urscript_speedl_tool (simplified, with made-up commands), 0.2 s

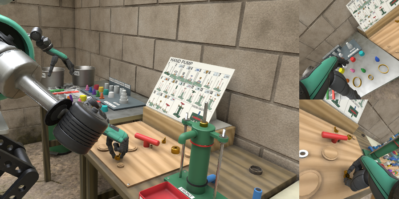R -93 480 878, 2 100 -1, 100 -2 5, 4, tips 15 33 124, 16 60 125, 7 44 72, -10 40 63, -21 39 57. L -440 259 1294, 0 100 0, -81 0 -59, 96, tips 15 12 123, 21 -106 124, 4 -106 125, -12 -107 122, -28 -104 102. Camera 501, 2 27 96, 100 -6 0

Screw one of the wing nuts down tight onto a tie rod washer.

right: speedl(in_tool([-0.013, 0.017, -0.115, 0.00, 0.00, 0.00]), a=5)
right: rq_move(255)
right: set_thumb([0.000, 0.000, 0.000])
right: set_index([0.000, -0.006, -0.001])
right: set_middle([0.000, 0.001, -0.014])
right: set_ring([0.000, 0.000, -0.014])
right: set_little([0.002, 0.003, -0.007])
left: speedl(in_tool([0.000, 0.000, 0.000, 0.00, 0.00, 0.00]), a=5)
left: rq_move(0)
left: set_thumb([0.000, 0.000, 0.000])
left: set_index([0.000, 0.000, 0.000])
left: set_middle([0.000, 0.000, 0.000])
left: set_ring([0.000, 0.000, 0.000])
left: set_little([0.000, 0.000, 0.000])
